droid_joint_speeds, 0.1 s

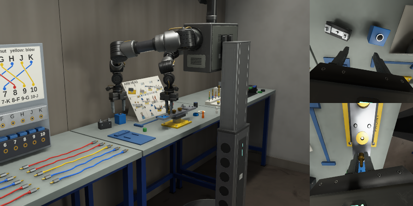R joints 78 -23 -117 96 -68 -14 105, 286 96 109, 0 0 -100, -97 -24 0, 17. L joints 81 27 -111 75 -64 -1 -51, 569 270 112, 0 0 -100, -17 -98 0, 73. Torso joints 932. Base. Camera -867 1745 613, 59 -77 -22, -79 -61 -1

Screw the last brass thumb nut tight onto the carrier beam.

[-0.02, 0.00, -0.02, -0.02, 0.01, -0.01, -0.02, 1.00, 0.00, -0.01, 0.00, -0.01, 0.00, 0.01, -0.01, 0.34, 0.000, 0.000, 0.000, 0.00]
